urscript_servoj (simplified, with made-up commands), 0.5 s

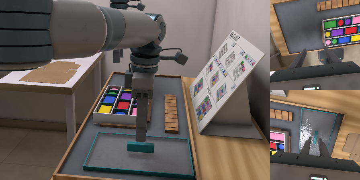R joints 98 33 -100 105 -85 83 -113, 589 -140 864, 0 0 -100, 6 -100 0, 32. L joints 123 64 -115 133 -77 83 -112, 435 316 936, 0 -1 -100, 5 -100 1, 79. Torso joints 602. Camera 658 -803 1228, -13 93 -35, 99 15 4
right: servoj([1.7068, 0.5760, -1.7441, 1.8272, -1.4879, 1.4460, -1.9679])
right: rq_move(191)
left: servoj([2.1391, 1.1090, -2.0058, 2.3143, -1.3368, 1.4533, -1.9574])
left: rq_move(98)
set_torso([0.602])

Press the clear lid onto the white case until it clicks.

right: servoj([1.7060, 0.5755, -1.7448, 1.8255, -1.4885, 1.4460, -1.9691])
left: servoj([2.2036, 1.2498, -2.0021, 2.2550, -1.3167, 1.5830, -2.1305])
